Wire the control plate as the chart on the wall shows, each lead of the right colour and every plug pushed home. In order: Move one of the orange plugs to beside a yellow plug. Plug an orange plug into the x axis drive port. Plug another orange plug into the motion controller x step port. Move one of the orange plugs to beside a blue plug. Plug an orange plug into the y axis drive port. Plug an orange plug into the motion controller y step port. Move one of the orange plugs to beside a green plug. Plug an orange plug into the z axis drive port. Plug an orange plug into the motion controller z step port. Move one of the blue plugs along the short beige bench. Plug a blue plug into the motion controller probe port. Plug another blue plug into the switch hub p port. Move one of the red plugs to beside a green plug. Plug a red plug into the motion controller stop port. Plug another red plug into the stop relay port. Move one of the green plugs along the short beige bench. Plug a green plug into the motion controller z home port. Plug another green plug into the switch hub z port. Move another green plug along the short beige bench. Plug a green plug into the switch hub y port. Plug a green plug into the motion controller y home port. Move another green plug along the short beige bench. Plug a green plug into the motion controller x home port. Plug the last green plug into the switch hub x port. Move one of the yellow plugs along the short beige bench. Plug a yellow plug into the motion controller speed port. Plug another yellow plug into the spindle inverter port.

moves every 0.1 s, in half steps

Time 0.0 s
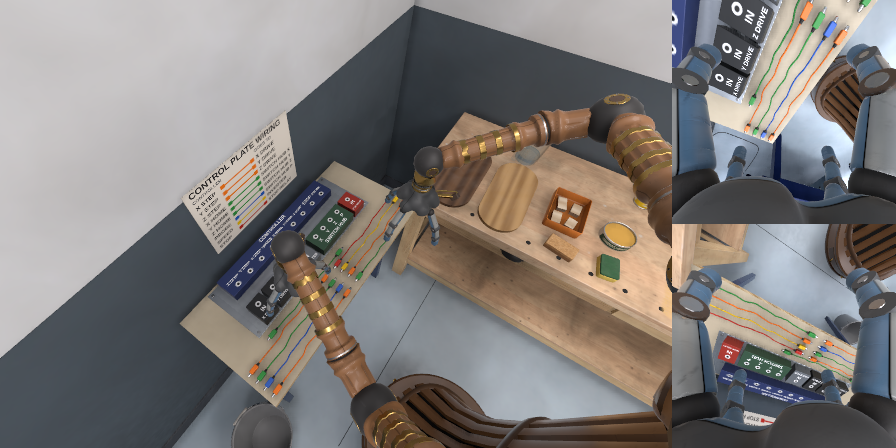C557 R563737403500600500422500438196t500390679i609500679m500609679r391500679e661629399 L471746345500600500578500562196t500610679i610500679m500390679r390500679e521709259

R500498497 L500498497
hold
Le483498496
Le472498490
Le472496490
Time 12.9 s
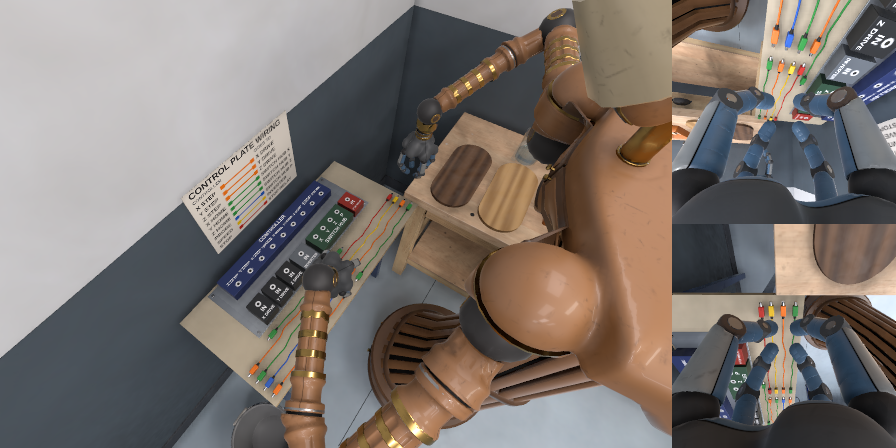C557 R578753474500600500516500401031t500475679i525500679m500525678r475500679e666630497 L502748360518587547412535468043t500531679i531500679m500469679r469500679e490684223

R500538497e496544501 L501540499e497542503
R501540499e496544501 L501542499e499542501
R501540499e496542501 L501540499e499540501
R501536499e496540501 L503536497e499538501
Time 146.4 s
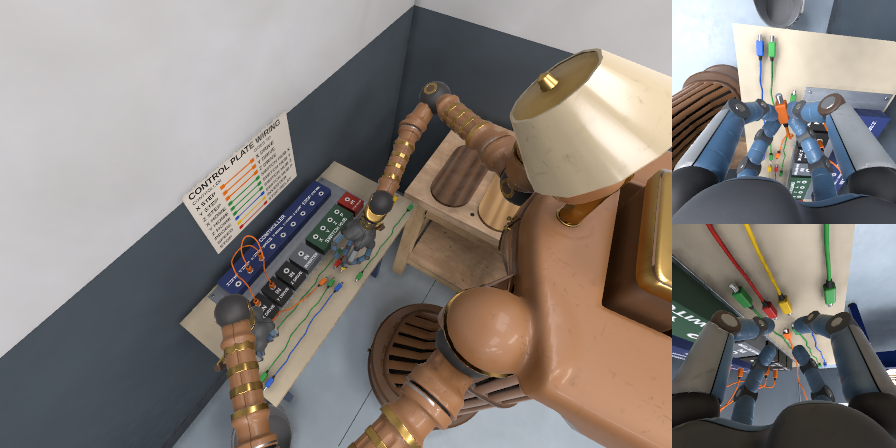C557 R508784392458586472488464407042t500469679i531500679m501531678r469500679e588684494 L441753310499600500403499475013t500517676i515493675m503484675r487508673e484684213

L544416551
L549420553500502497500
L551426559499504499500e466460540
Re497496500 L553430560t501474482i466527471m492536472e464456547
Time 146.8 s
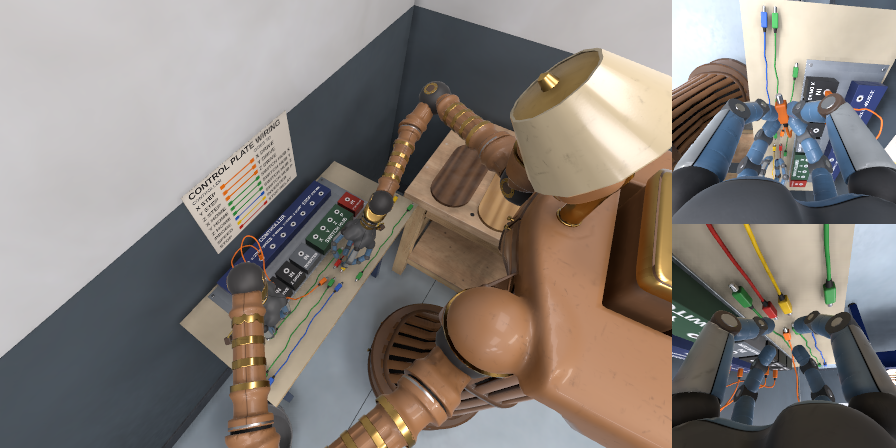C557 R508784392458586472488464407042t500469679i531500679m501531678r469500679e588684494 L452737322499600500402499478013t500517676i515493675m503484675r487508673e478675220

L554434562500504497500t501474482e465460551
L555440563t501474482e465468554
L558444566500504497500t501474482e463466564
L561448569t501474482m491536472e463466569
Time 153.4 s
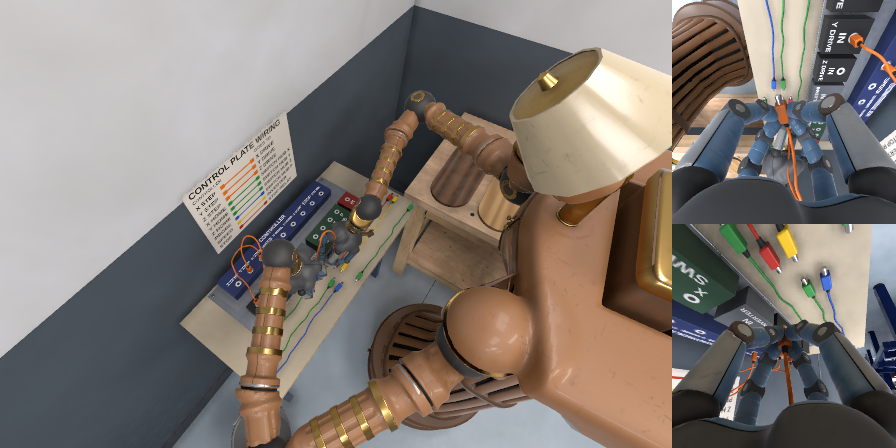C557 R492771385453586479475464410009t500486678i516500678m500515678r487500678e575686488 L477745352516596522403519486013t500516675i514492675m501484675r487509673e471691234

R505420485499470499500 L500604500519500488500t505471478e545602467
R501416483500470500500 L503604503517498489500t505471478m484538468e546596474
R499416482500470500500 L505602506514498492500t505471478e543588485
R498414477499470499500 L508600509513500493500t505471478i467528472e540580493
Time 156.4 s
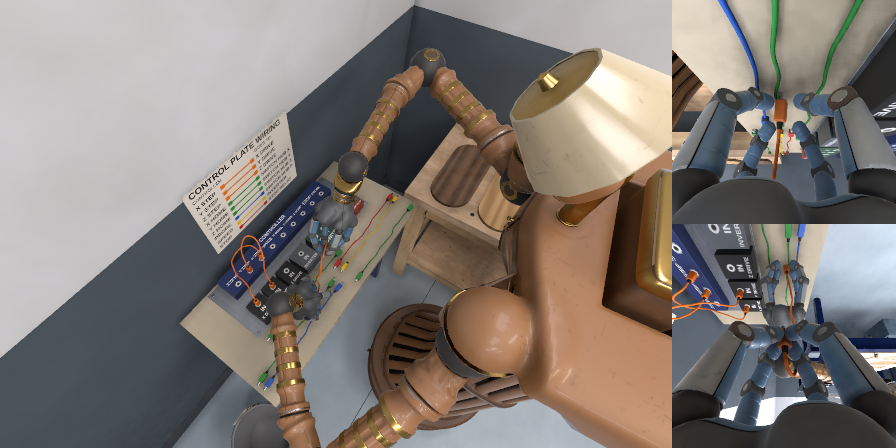C557 R491728372470587460521465409009t500486678i515500678m500515678r487500678e572650484 L480794357529587540407535492043t500531679i531499678m500469679r469501678e490729229

hold
hold
hold
L503498500497510503500
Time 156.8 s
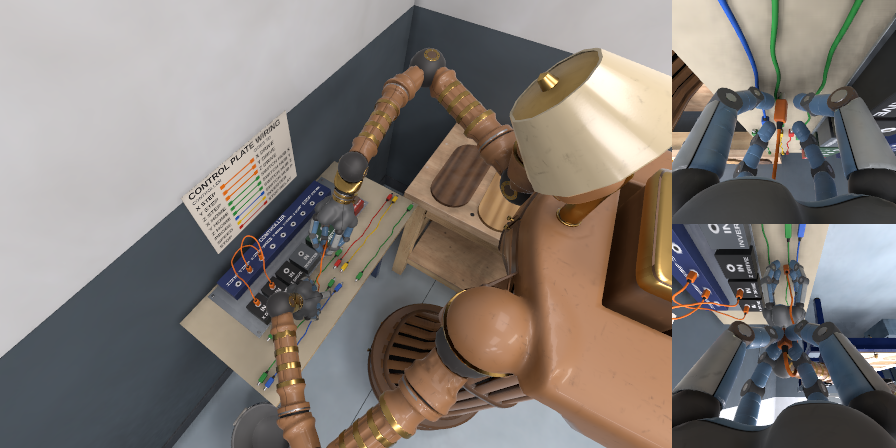C557 R491728372470587460521465409009t500486678i515500678m500515678r487500678e572650484 L480794357529587540407535492043t500531679i531500678m500469679r469501678e490729229

L503498500494520505500
L503498500493526507500
L501500499494532508500
L501500499494534508500
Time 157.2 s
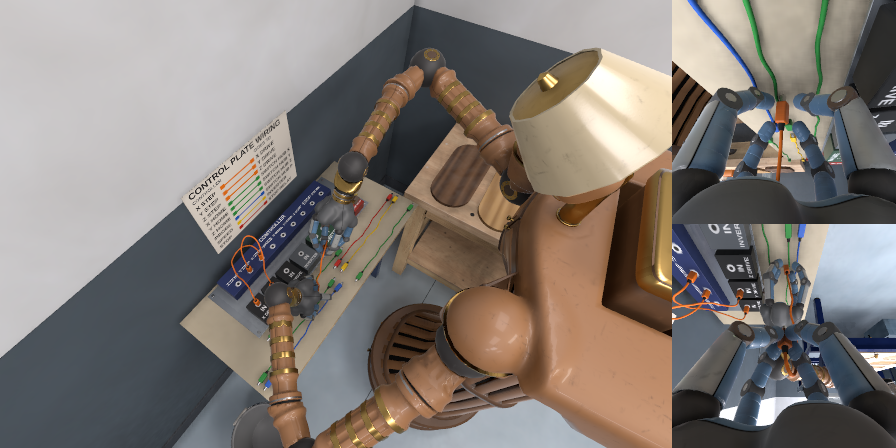C557 R491728372470587460521465409009t500486678i515500678m500515678r487500678e572649484 L480795356532590531405531509043t500531679i531500678m500469679r469501678e483725234

L501498499494532508500
L503496500495526507500
L503498497497518506500
hold
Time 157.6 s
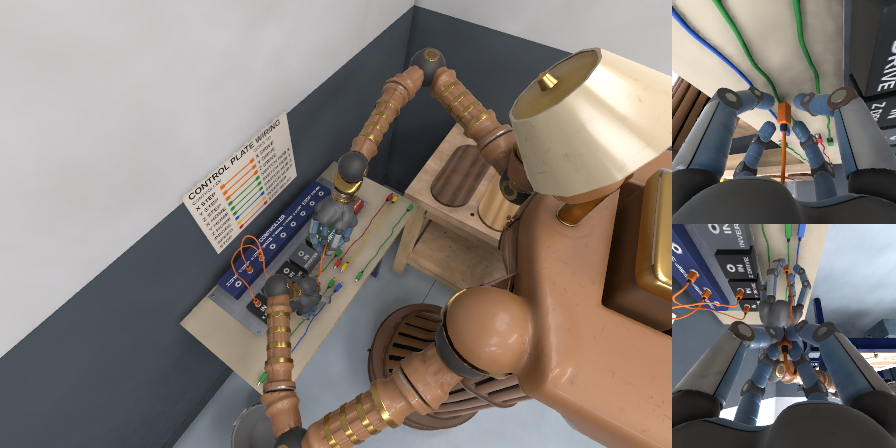C557 R491728372470587460521465409009t500486678i515500678m500515678r487500678e572649484 L480795355532592521407526527043t500531679i531500678m500469679r469501678e478720239

L503498500
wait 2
Lt500498500i498500500m500502500r502499500
Lt500496500i496500500m500504500r504499500
Lt500496500m500504500
Lt500496500i496500500m500505500r504500500
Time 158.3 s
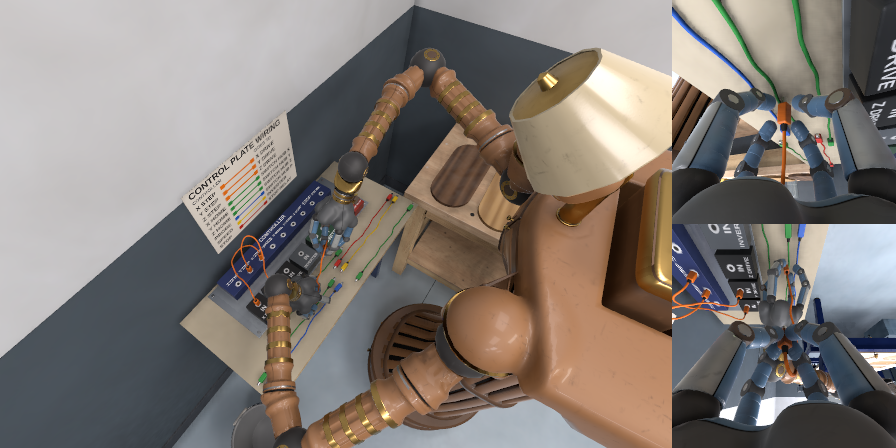C557 R491728372470587460521465409009t500486678i515500678m500515678r487500678e572649484 L480795355532592521407526527038t500528679i529500679m500471679r471500678e478720239

Lt500496500i496500500m500505500r504500500
Lt500496500i496500500m500505500r504500500
Lt500496500i495500500m500505500r504500500
Lt500496500i495500500m500505500r504500500
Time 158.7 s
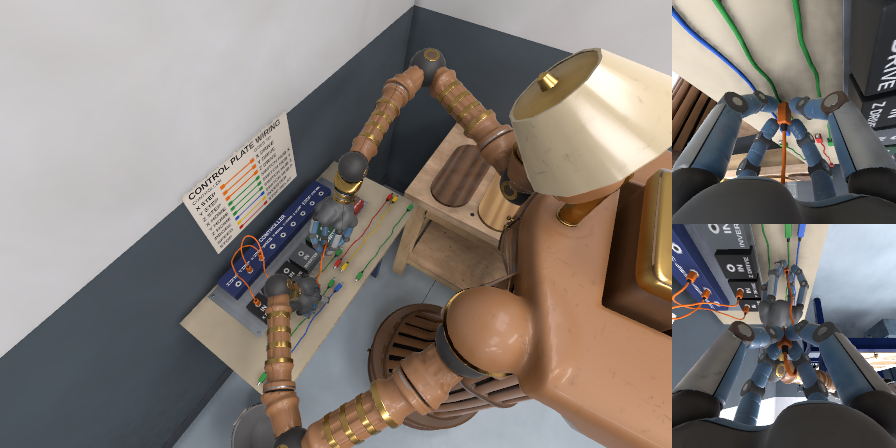C557 R491728372470587460521465409009t500486678i515500678m500515678r487500678e572649484 L480795355532592521407526527027t500523679i524500679m500477679r476500679e478720239

Lt500496500i495500500m500505500r504500500
Lt500496500i495500500m500505500r505500500
Lt500496500i495500500m500505500r505500500
Lt500495500i495500500m500505500r505500500
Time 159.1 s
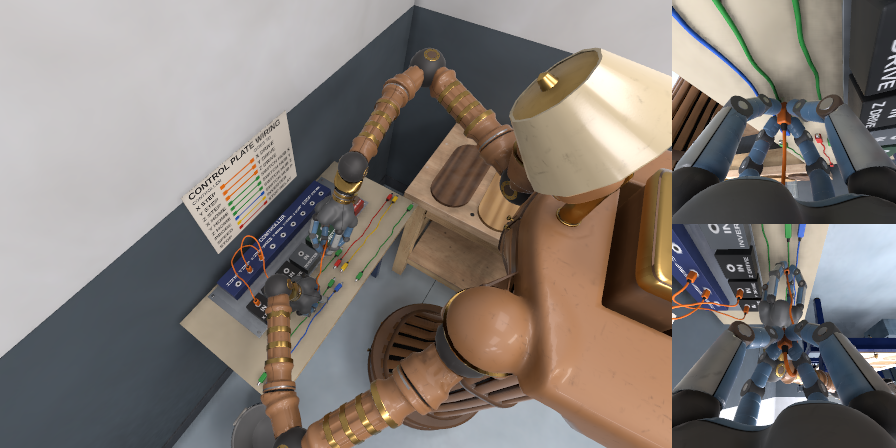C557 R491728372470587460521465409009t500486678i515500678m500515678r487500678e572649484 L480795355532592521407526527018t500519679i519500679m500482679r480500679e478720239

Lt500499500i495500500m500501500r505500500
Lt500499499i498500499m500503498r502500499
Lt500488493i482500489m500520488r518500489
Lt500476484i467500475m500535475r533500475
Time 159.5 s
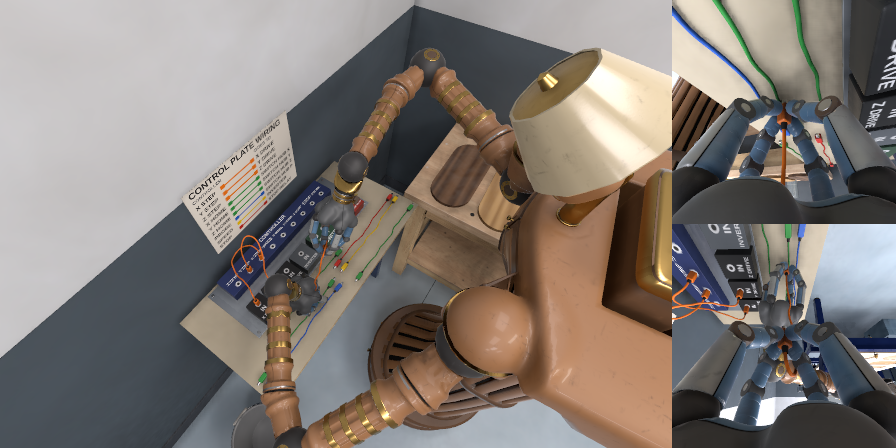C557 R491728372470587460521465409009t500486678i515500678m500515678r487500678e572649484 L480795355532592521407526527013t500517679i516500679m500485679r484500679e478720239

Lt500469478i458500464m500543465r542500465
Li459500465m500541466r540500467
Lt500471479i459500466
L503496500
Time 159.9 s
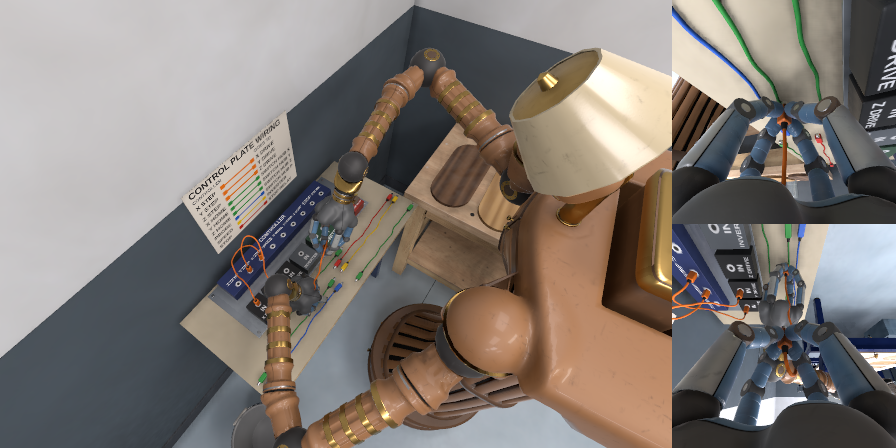C557 R491728372470587460521465409009t500486678i515500678m500515678r487500678e572649484 L480795355532592521407526527010t500515678i514500678m500486677r485500677e478720239

R501502504500502500500 L500482497i460501467m500540467e491486502
R497506508501506499500 L497462494
R492510512504510496500 L495434491
R489514515506514495500 L493412487
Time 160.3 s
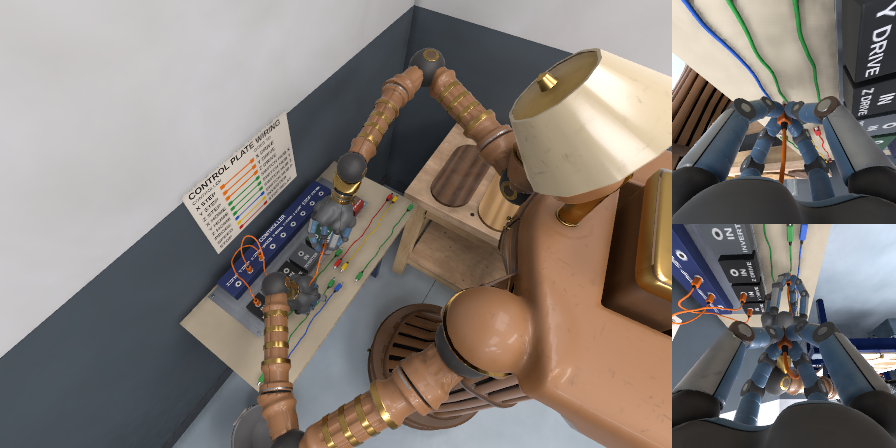C557 R490730374470588462517466407009t500486678i515500678m500515678r487500678e571649483 L479786354532592521407526527010t500515678i514500678m500486677r485500677e476716237

R486516518506516495500 L491402484500502500500e485448489
R486516518504516496500 L492400486e483444491
R486516518507516496500 L491398487e485446492
R486516518507516496500 L488398487e486448497
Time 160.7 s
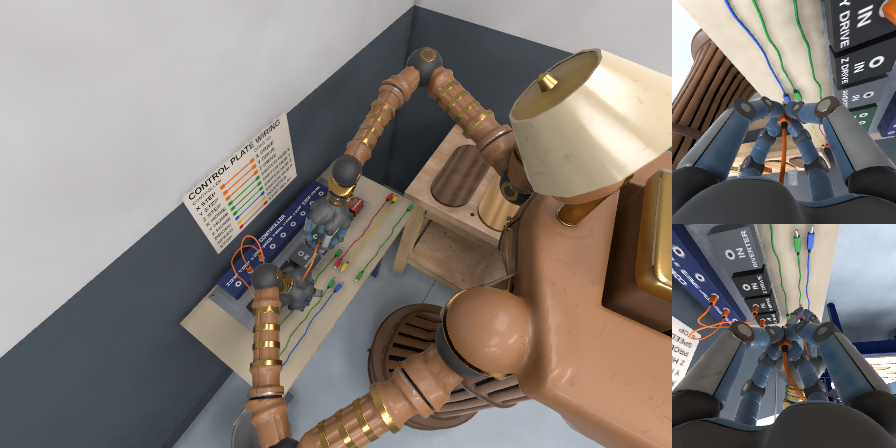C557 R486734378469590470504470405009t500486678i515500678m500514678r487500678e568647481 L476765350532593521407525527009t500515678i514500678m500486677r485500677e474704233

R485514516506518495500 L472402490499500501500e483442502
R484516515505518493500 L458412498497498503500
R482516513506516495500 L436434510497498503500
R482516513506516495500 L417458522496498504500e470460544
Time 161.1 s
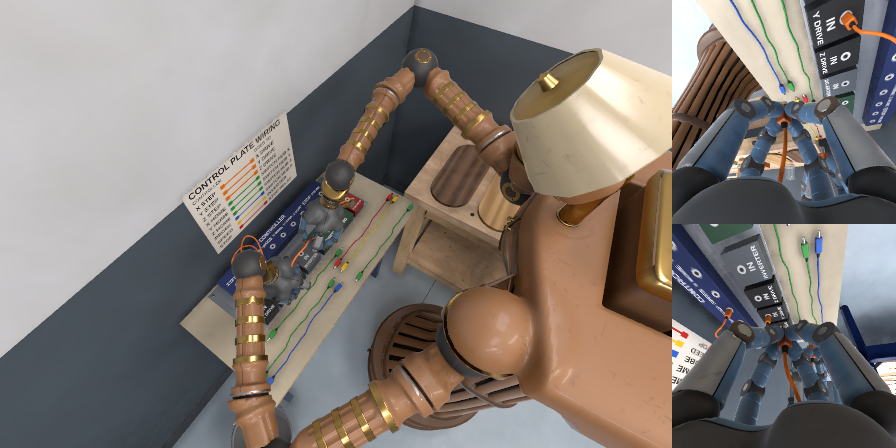C557 R482738382470593477490474404009t500486678i515500678m500514678r487500678e564646478 L466746350529593520406524526009t500515678i514500678m500486677r485500677e470692235

R481516515505518493500 L407476528494496505500m500540468r539499469e468464554
R481516512505516493500 L402486533494496508500e468468562
R480516510506516495500 L402492533494496511500e469472567
R480516508503516494500e473502476 L404492534494496511500i459502466e473478568
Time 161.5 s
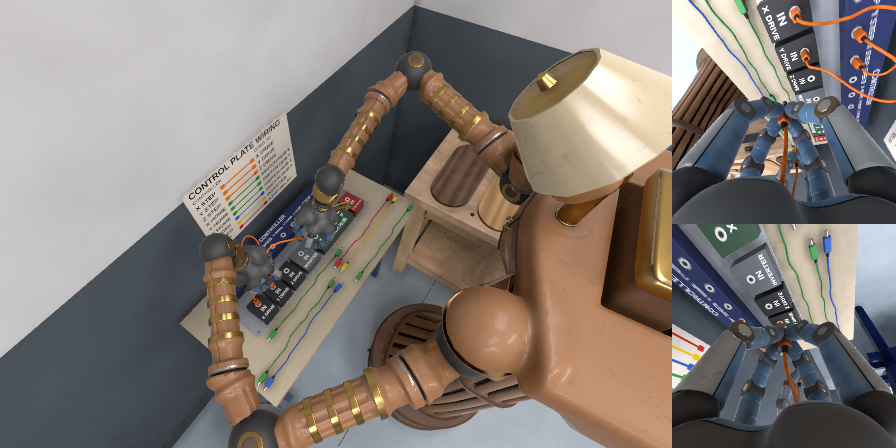C557 R476742385473595484476478405009t500486678i515500678m500514678r487500678e559646473 L444742356525595516405521523009t500515678i514500678m500486677r485500677e463685247

R478516506503518494500 L404490534495496510500e474480572
R477516505505518493500 L405492535494496511500e475474577
R477524502505516493500 L405496535494494511500e478480580
R477530502503514494500 L408502536494494511500e482488581
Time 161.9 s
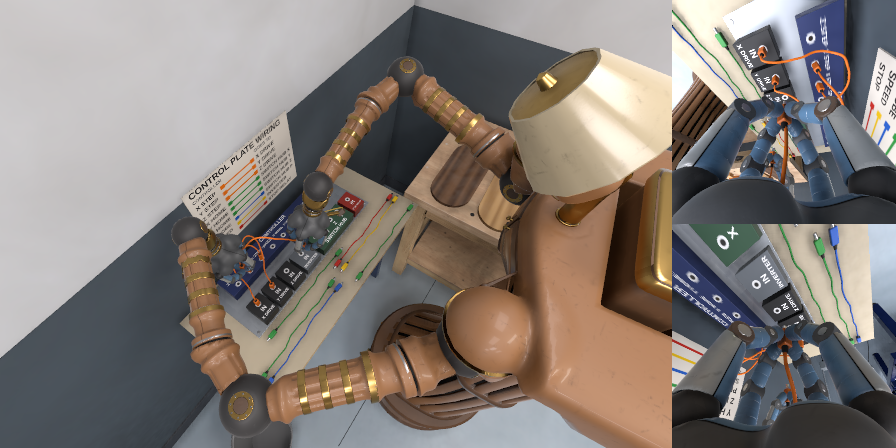C557 R471747386477597490463482409009t500486678i515500678m500514678r487500678e553647468 L422741364519597513403517519009t500515678i514500678m500486677r485500677e458680263

R481536503502512496500 L425526531495496510500e485502576
R487540501502510496500 L445552523497498508500e492518559
R492540500501508499500 L467566514498498507500e497528538
R494538500501504499500 L484570506e500536524
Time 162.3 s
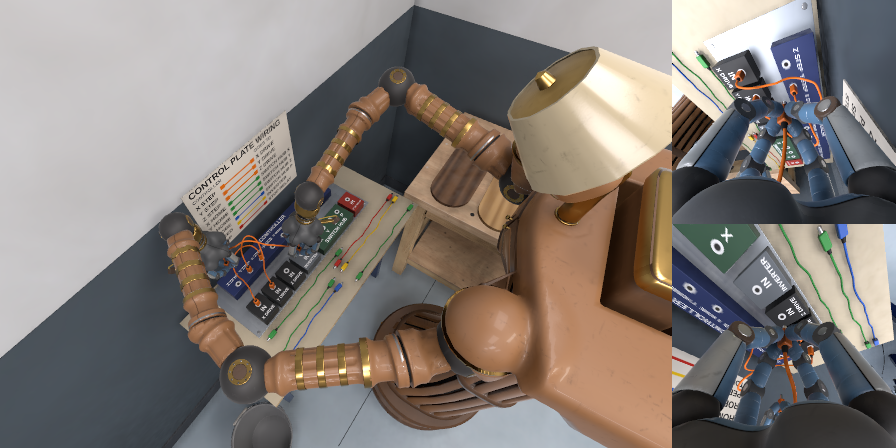C557 R467755386480598493456484412009t500486678i515500678m500514678r487500678e548652464 L409748369516598511402514517009t500515678i514500678m500486677r485500677e457682275

R500538500500502500500 L497570503e502542517
R501536501500502500500 L503568500e502538514
R501534501 L504566502e504536513
R501534501 L503564500e502536517
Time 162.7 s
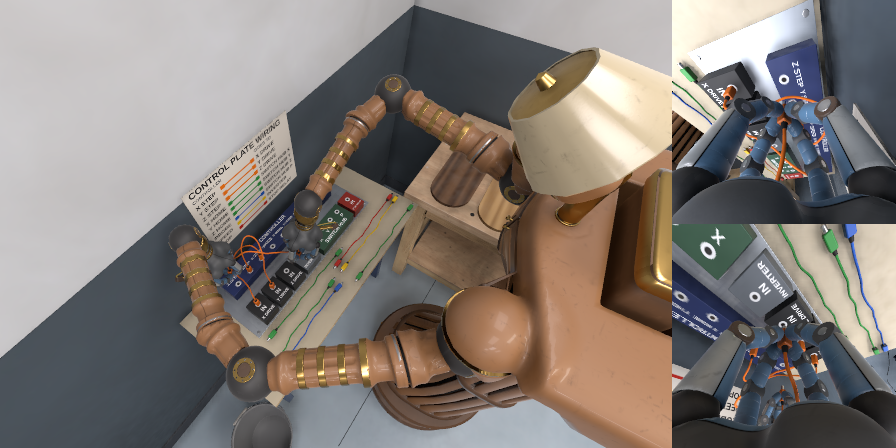C557 R466765386480598493454485413009t500486678i515500678m500514678r487500678e545657463 L407766370514598510402513516009t500515678i514500678m500486677r485500677e457690276

R501532501 L503562500
R503528500 L504556499
R504520499 L503538500
R504510499 L503522500
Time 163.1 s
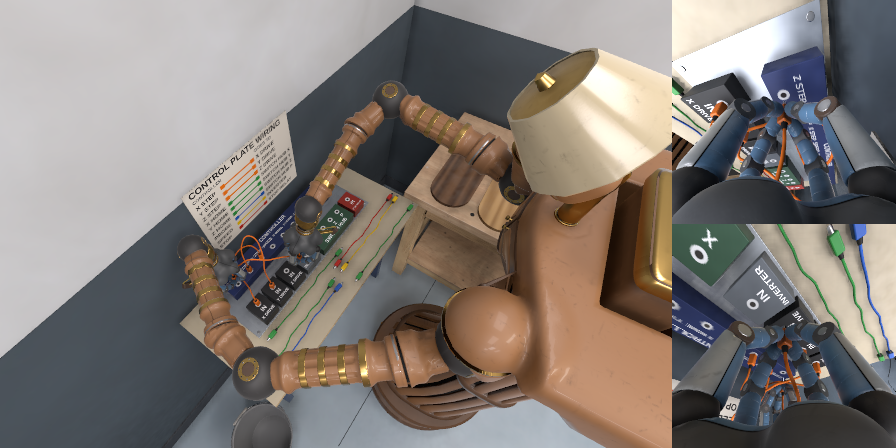C557 R466771386480598493454485413009t500486678i515500678m500514678r487500678e544662463 L407778370514598511402512516009t500515678i514500678m500486677r485500677e458696278

L503510500i459500466m500541466r540500467
R504500502
hold
hold
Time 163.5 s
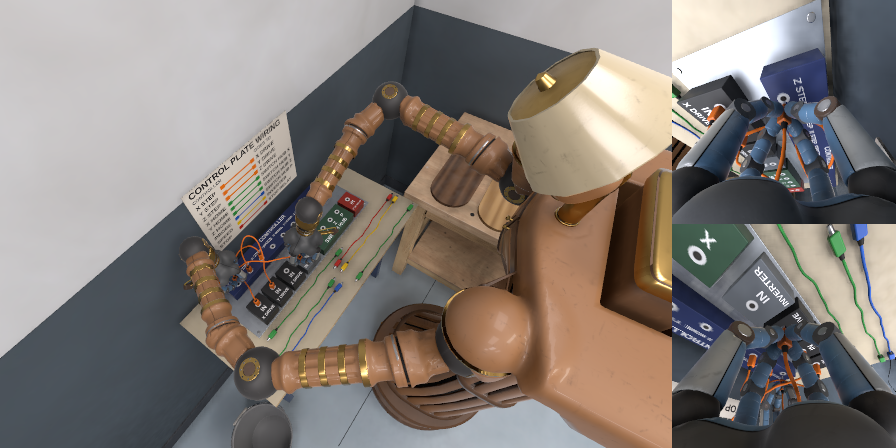C557 R466772386480598493454485413009t500486678i515500678m500514678r487500678e544662463 L407780370514598511402512516009t500515678i514500678m500486677r485500677e459697278

R503498500 L504504499497500500500
Ri458500465m500459466r541500465 L504512499497498500500
L504514499
L503512500
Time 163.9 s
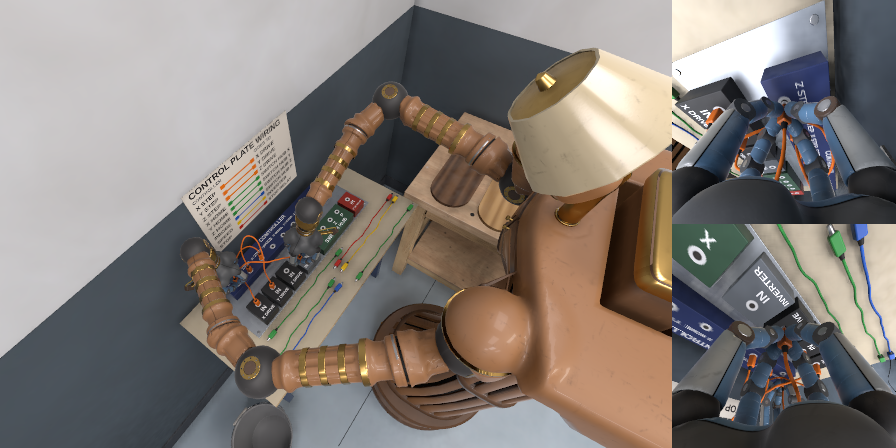C557 R466772386480598493454485413009t500486678i515500678m500514678r487500678e544662463 L407782369514599509402512515009t500515678i514500678m500486677r485500677e459698278

L503512500
L503516500e499506517
L503522500e499508520
L503524500
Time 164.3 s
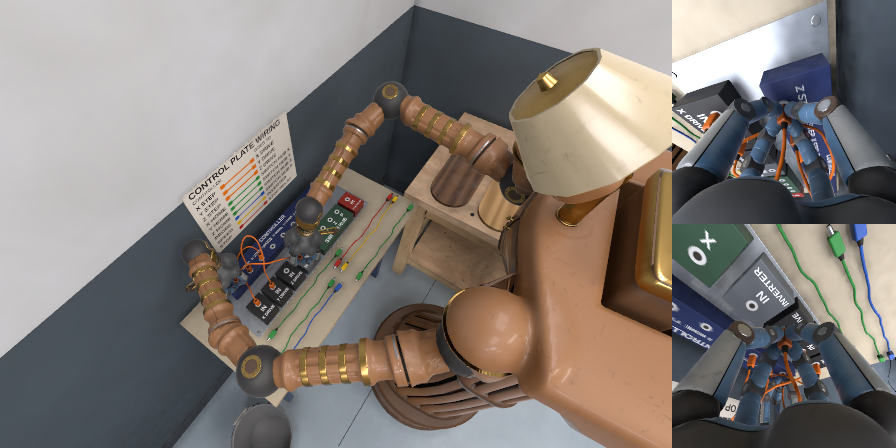C557 R466772386480598493454485413009t500486678i515500678m500514678r487500678e544662463 L407785369514599510402512515009t500515677i514499678m500486677r486500677e459699279

L503524500
L503520500
L503512500
L503502500
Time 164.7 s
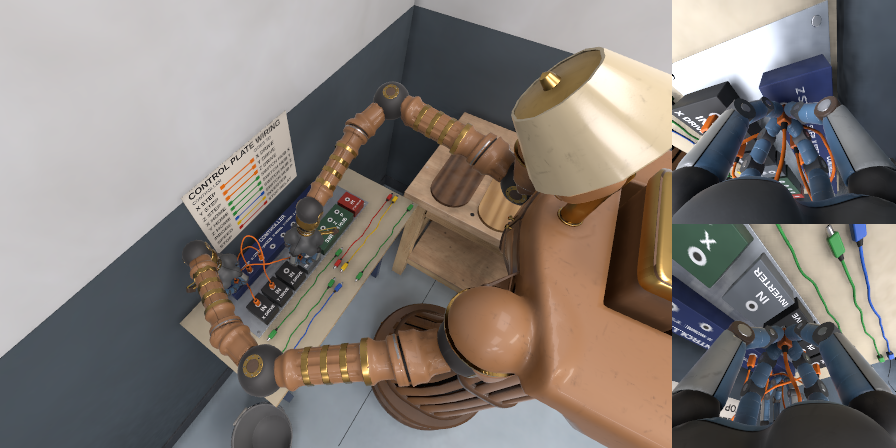C557 R466772386480598493454485413009t500486678i515500678m500514678r487500678e544662463 L407786369514599510402512515009t500515677i514499677m500486677r485500677e459700280

L503500500
hold
hold
hold
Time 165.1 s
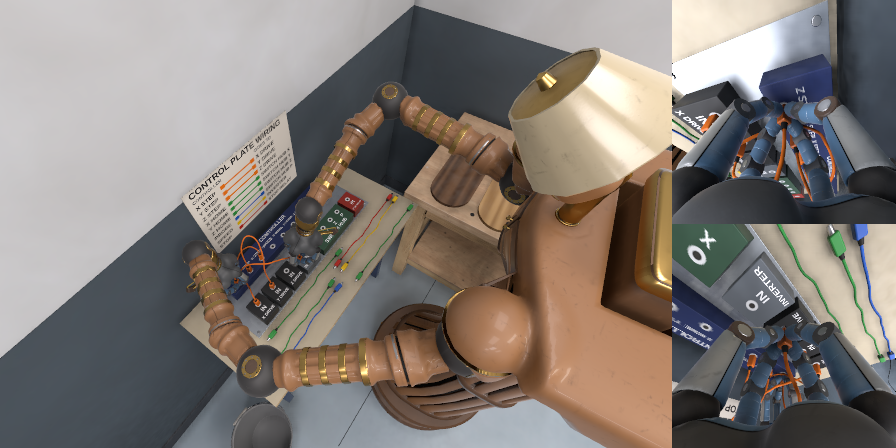C557 R466772386480598493454485413009t500486678i515500678m500514678r487500678e544662463 L407786369514599510402513515009t500515677i514499677m500486677r486500677e459700279

Lt500472480i460501467m500540467r539500468
Lt500482487i471501478m500529478r528500479
Lt500501497i496501494m500504494r504500495
Lt500515501i515501501m500485501r486500501
L503500500t500517502i518500502m500481502r483500502
Lt500515503i519500503m500480504r481500504
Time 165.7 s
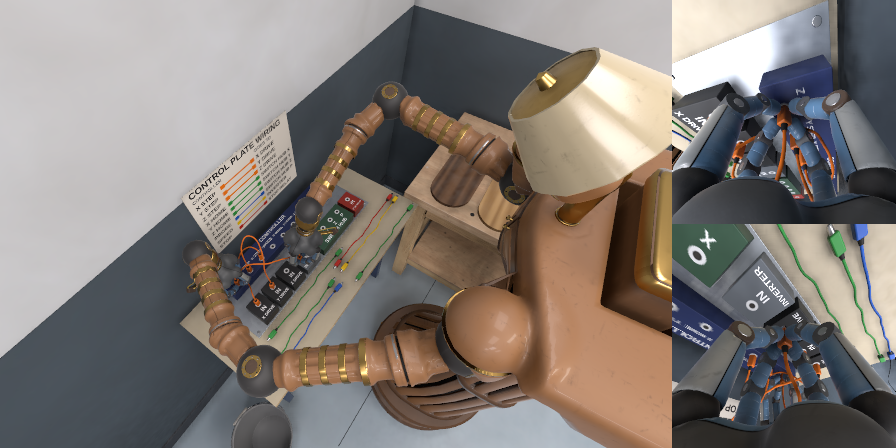C557 R466772386480598493454485413009t500486678i515500678m500514678r487500678e544662463 L407786369514599509402512515031t500527678i524500677m500477677r476500677e459700279

Lt500506501i509500502m500490502r491500502
Li502500501m500498501r498500501
Lt500500501i498500499m500502499r502500499
Lt500493497i489500495m500511495r511500495
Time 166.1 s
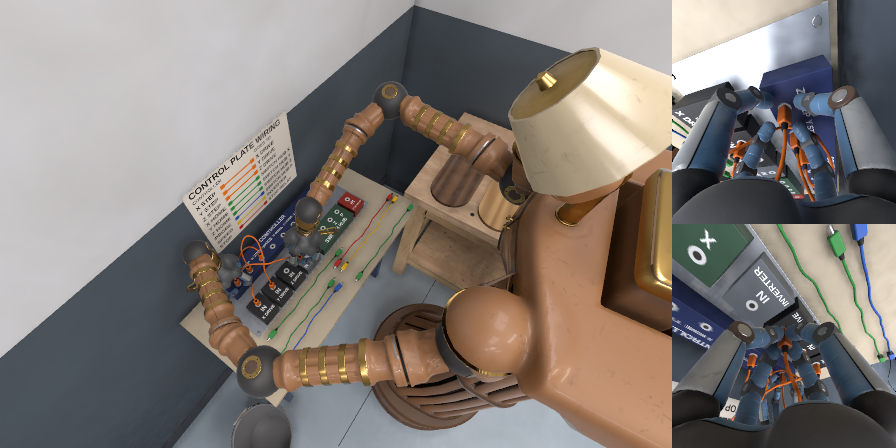C557 R466772386480598493454485413009t500486678i515500678m500514678r487500678e544662463 L407786369514599509402512515044t500531679i532500678m500468678r468500678e459700279

Lt500487494i481500491m500519491r519500491
Lt500487494i481500491m500519491r519500491
Lt500506503i508500504m500492504r492500504
Lr485500507
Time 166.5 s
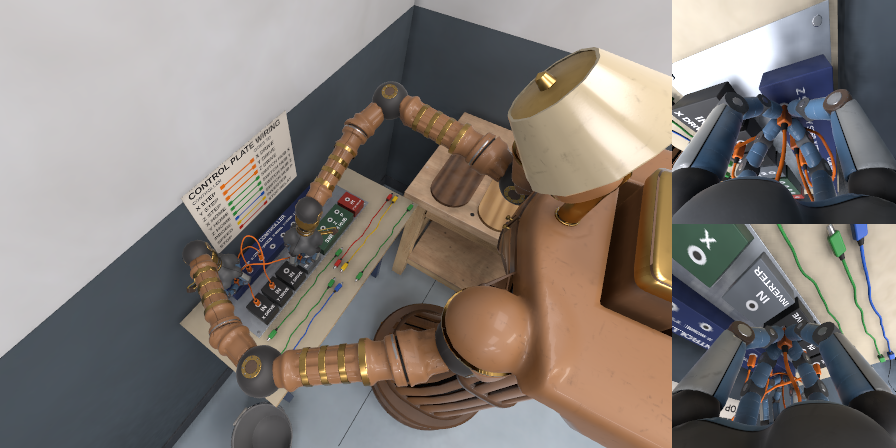C557 R466772386480598493454485413009t500486678i515500678m500514678r487500678e544662463 L407786369514599509402512515019t500521674i517500672m500483672r482500673e459700279

Li517500508m500483508r483500508
Li507500503m500493503r494500503
L503496500t500502501i502500501m500498501
Lr502500499
hold
L504498502
hold
